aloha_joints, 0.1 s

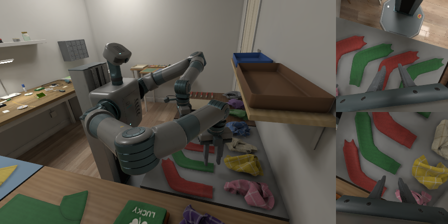R joints 106 39 -101 102 -78 87 -50, 605 -209 839, 0 0 -100, 94 35 0, 45. L joints 114 15 -99 119 -72 77 -56, 435 -13 856, 1 0 -100, -40 92 0, 45. Torso joints 503. Camera 591 -769 1377, -27 85 -46, 96 28 -5
[1.986, 0.258, -1.733, 2.085, -1.248, 1.340, -0.970, 0.35, 1.851, 0.687, -1.756, 1.776, -1.362, 1.524, -0.865, 0.35, 0.503]

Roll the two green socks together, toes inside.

[1.976, 0.187, -1.755, 2.098, -1.271, 1.292, -0.834, 0.33, 1.841, 0.660, -1.769, 1.793, -1.374, 1.494, -0.664, 0.33, 0.503]
